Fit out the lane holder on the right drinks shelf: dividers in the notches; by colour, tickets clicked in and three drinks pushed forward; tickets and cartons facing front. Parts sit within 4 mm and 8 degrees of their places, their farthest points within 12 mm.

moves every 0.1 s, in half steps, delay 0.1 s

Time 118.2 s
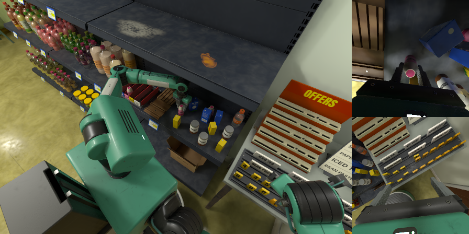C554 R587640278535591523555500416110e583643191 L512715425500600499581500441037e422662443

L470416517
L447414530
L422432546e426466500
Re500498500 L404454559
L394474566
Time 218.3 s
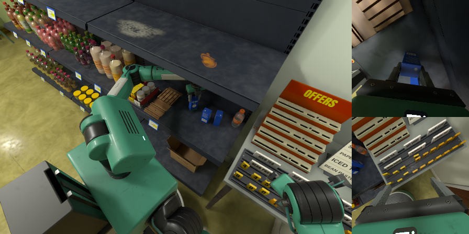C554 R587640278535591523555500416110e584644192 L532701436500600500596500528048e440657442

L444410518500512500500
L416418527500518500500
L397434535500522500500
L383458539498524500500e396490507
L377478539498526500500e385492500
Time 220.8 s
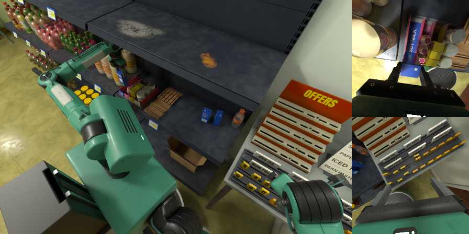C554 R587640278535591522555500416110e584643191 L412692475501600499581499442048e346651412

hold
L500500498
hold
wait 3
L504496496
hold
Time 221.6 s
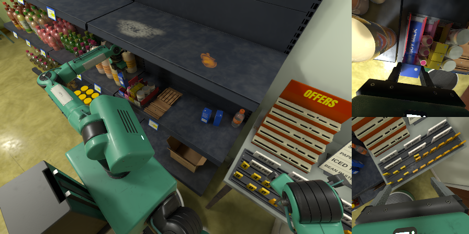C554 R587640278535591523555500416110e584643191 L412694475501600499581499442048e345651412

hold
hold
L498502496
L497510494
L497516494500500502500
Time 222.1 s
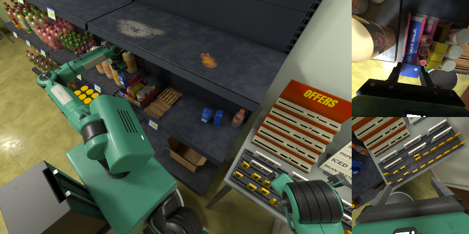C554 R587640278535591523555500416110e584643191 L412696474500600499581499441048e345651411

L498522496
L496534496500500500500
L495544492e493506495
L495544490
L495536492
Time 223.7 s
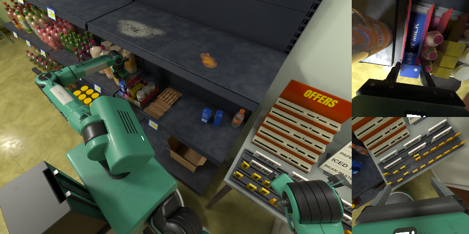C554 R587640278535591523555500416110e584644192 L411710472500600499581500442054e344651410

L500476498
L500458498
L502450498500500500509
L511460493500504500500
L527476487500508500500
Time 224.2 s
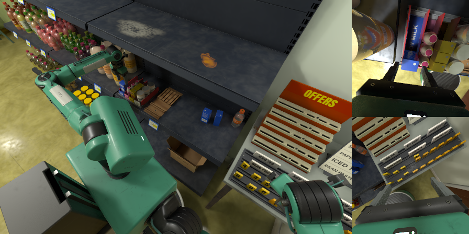C554 R587640278535591523555500416110e584644192 L412701472500600499580500441063e344651410

L550488479500512500500
L573496468500516500500
L596500458500522500500
L608498452500524500500e551506549
L615498450500526500500e562504554
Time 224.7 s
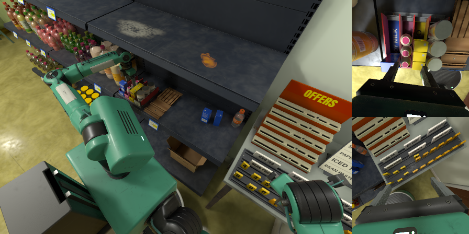C554 R587639278535591523555500416110e584643191 L436699462499600499568500426063e353653419

Re496496496 L615498450500526498500e570504555
L615498450500526498500e578506556
L615496450500526500500e584506553
L615498450500528500500
L615500450500528500500
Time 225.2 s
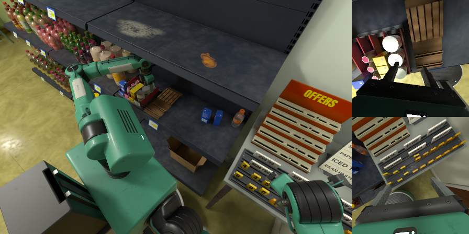C554 R587640278535591522555500416110e583643191 L468699449499600499547500412063e375654434

L615498450500526498500
L613498450500526498500
Re500500498 L613498450500526498500e614500530
L615498450500526500500e621498523
L615498450500526500500e622500513
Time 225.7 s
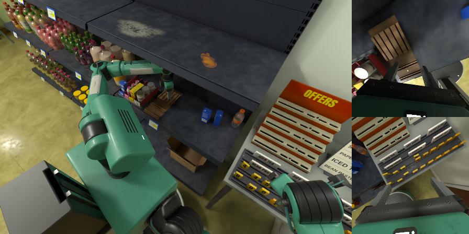C554 R587640278535591523555500416110e583643191 L497699437499600499526499404063e406655443

Re502498502 L615498450500526498500e621502505
L613498450500526498500e622500497
Re502504502 L613502450500528498500e622502491
L616498452500528498500
L614498452502526498500
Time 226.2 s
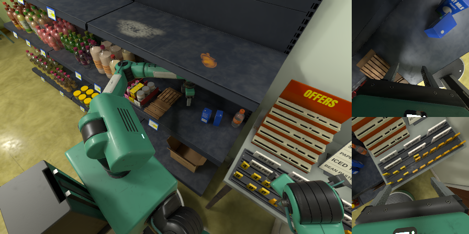C554 R587640278535591523555500416110e583643191 L532700423499600499499499400063e439655442

L614496452502526498500
L613498450500526498500
Re500500500 L612498452500526498500e613492450
L606498455502524498500e603488447
L589498462502520498500e587490449
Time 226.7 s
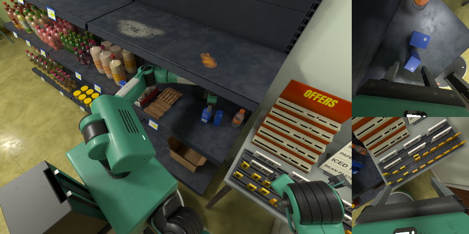C554 R587640278535591523555500416110e583643191 L562700410499600499475499403063e469654430

L567498473500516500500
L543498485500510498500
L521498492500506498500
L508498497
hold
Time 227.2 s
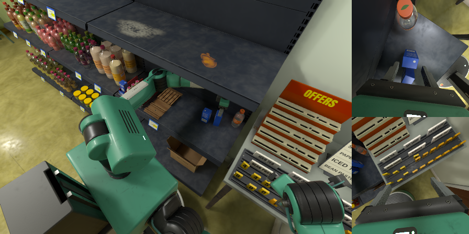C554 R587640278535591523555500416110e583643191 L571700407499600499469499405063e480653423

hold
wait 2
L496498500
L494498503
L494498503
hold
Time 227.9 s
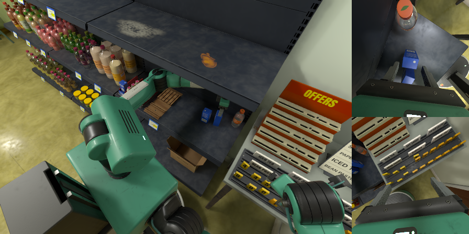C554 R587640278535591523555500416110e583643191 L571700408500600499469499405063e480653423

hold
L498508498500502500500
L498520498
L496536500
L496546500
L498540500
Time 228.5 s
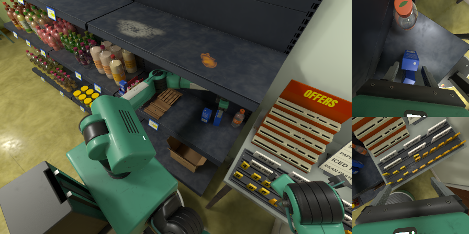C554 R587640278535591523555500416110e583643191 L570707407499600499468499405063e479657424

L498524500
L498510498
hold
L498498500
L498498500502502498482
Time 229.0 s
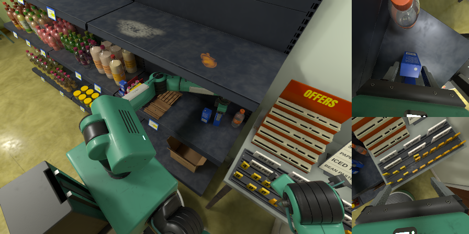C554 R587640278535591523555500416110e583643191 L570711407499600499468499405063e479659423

hold
L498498500500500500500
hold
hold
L496498500500500500496
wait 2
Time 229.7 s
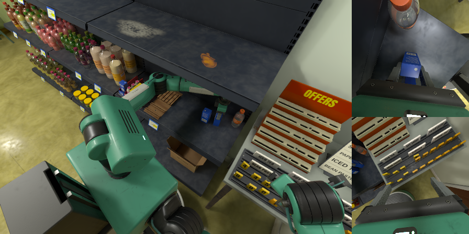C554 R587640278535591523555500416110e583643191 L570711407500600499467499406048e479659424

hold
L498488500
L498476500
L498450498
L498428498e506460497
L498414500e506454495
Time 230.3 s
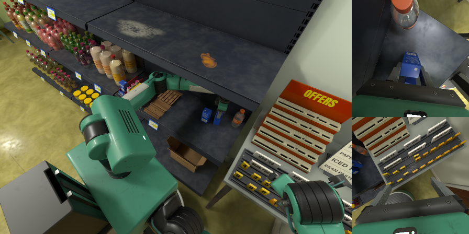C554 R587640278535591523555500416110e583643191 L570704407500600499467499405048e479654424

L496410500e504454496
Re502500502 L494416501e503458494
L488426505500498500500e498464498
L471454513500494500500e479482512
L452470523500488500500e461490526
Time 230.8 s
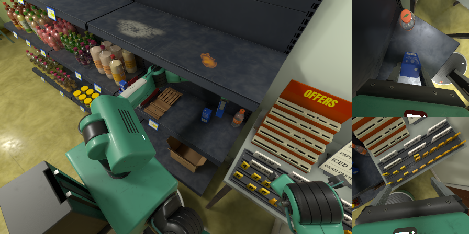C554 R587640278535591523555500416110e583643191 L568682409500600499469499405048e478644424

L425488536500482500500e436504543
L408494546500478500500e415510551
L393498554500476500500e401512553
L387500556498474500500e396508547
L385498556498472500500
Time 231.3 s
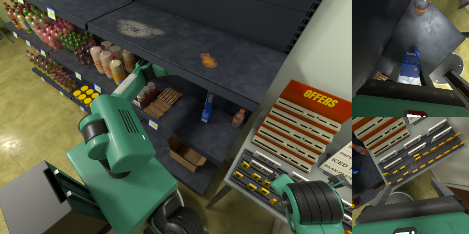C554 R587640278535591523555500416110e584643191 L546681419500600500487500401048e454646437

L385498556500472502500
L385498556500474502500
L385498556500474500500
L384498559498472500500e385506514
Re500494500 L385498556498472500500e386502504
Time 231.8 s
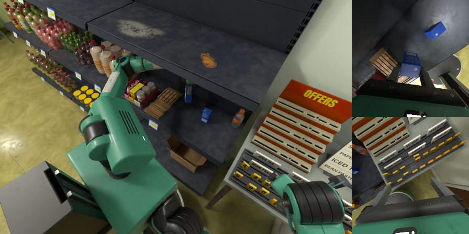C554 R587640278535591523555500416110e583643191 L513681436500600499515499401048e423648444

L385498556500474500500e389500498
L385500556500474502500
L388496558500472500500
L387498556500472500500
L387498554500474500500
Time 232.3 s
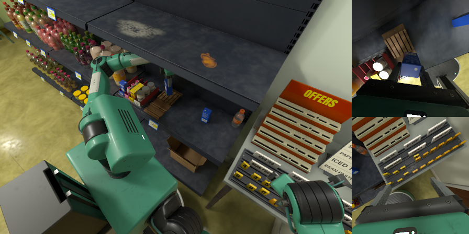C554 R587640278535591523555500416110e583643191 L482681451501600499539499408048e393650441

L387498554500474502500
L387498556500472502500
L387498556500472500500
L385498556500474500500
L387498556500474500500
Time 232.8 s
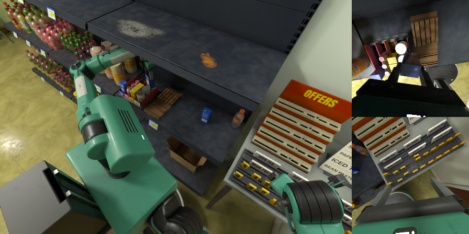C554 R587640278535591523555500416110e583643191 L455681465501600499559499419048e370651431

L389496554500472500500
L391496554502474502500
L399498549502476502500
L412498542500478500500
L435498531500484500500
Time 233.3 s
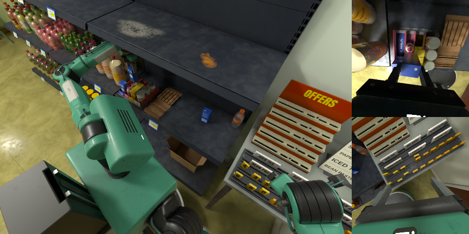C554 R587640278535591523555500416110e583643191 L424682480501600499578499437048e356652422

L458500521500490500500
L479510510
L492524501
L498542498
L500550498
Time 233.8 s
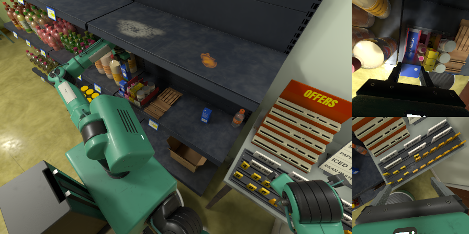C554 R587640278535591523555500416110e583643191 L418686483501600499581499441048e353652420

L500540498
L500522498
L500508496
hold
hold
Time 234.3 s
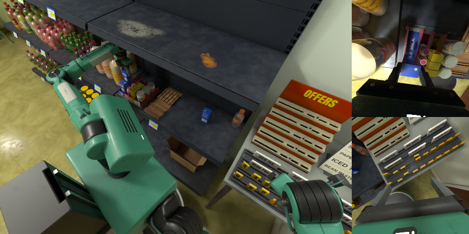C554 R587640278535591523555500416110e583643191 L417694483501600499581499441048e352652419

hold
hold
hold
L504496496
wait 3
L496504496502498500500
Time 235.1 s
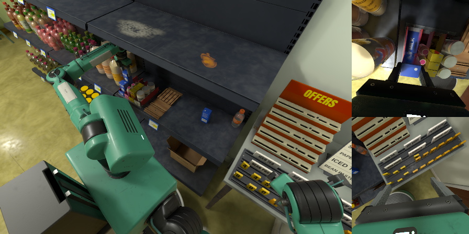C554 R587640278535591523555500416110e583643191 L418694482501600499581499441048e353652419

L493514495
L493518493502500502500
L497522494
L497534492
L495544492
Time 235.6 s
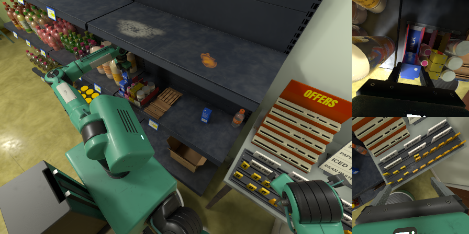C554 R587640278535591523555500416110e583643191 L417702481500600500581500441048e351652417

L495544492
L497538494
L500524496
L500512498
hold
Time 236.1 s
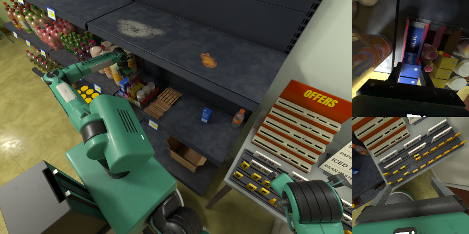C554 R587640278535591523555500416110e583643191 L416709480500600500581500441048e350652416

hold
hold
L500502498500500500510
L500502498500500500506
hold
hold
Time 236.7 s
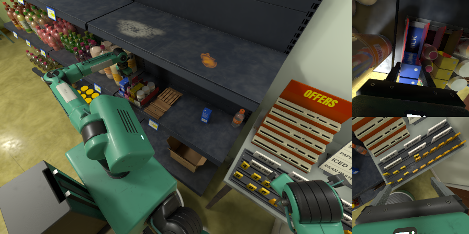C554 R587640278535591522555500416110e583643191 L416710481500600500581500441054e350652416

L500492498
L498484498
L498470498
L500452498
L504450498500502500509
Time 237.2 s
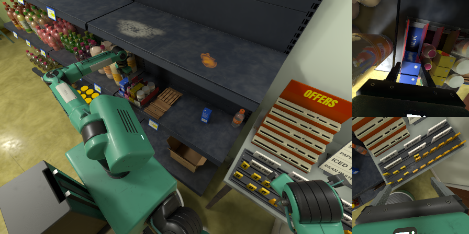C554 R587640278535591523555500416110e583643191 L416704480500600500581500441054e350652416

L509464493500506500500
L525482485500516500500
L544492475500530500500
L567498465500544500500
L589498452500558500500
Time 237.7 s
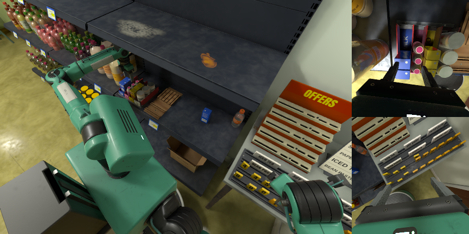C554 R587640278535591523555500416110e583643191 L428700475500600500562500422063e353653419

L603498447500566500500
L609498442500570500500
L608498440500572500500
L609498442500572500500e571508545
L610498442500572498500
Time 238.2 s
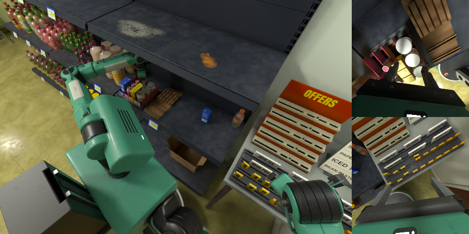C554 R587640278535591523555500416110e583643191 L458700460500600500500500400063e369656430

L610498442500572498500
L609500442498572500500
L610498442500572500500
L610496442500572500500e604508531
L609498442500572500500e605504525
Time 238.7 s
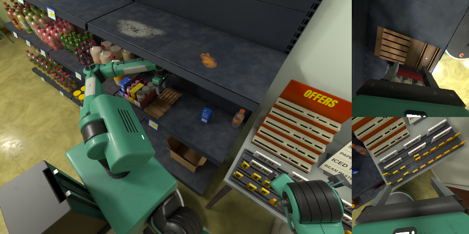C554 R587640278535591523555500416110e583643191 L488699445500600499437499422063e394659441

L609498442500572500500e611506518
L609500442500572500500e614506512
L609498442500572498500e615500506
L609498442500572498500
L609498442500572500500
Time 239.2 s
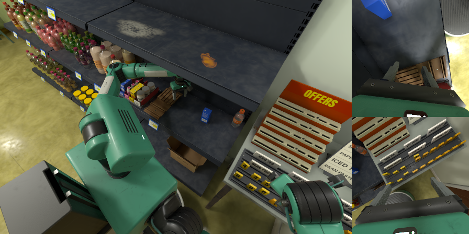C554 R587640278535591523555500416110e584644191 L518700429499600499402499480063e425660444

L609498442500572500500
L607498444500570498500
L605498445500568498500
L591498450500562498500e595490468
L574500460500552498500
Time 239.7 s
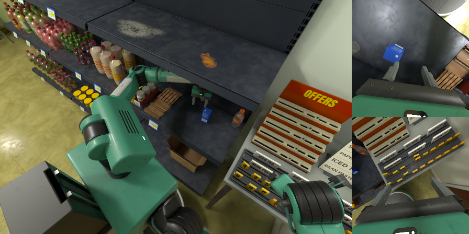C554 R587640278535591523555500416110e583643191 L544700416499600499407499536063e456659437

L552498474502536498500
L531498485502522498500
L513498493500510498500
hold
hold
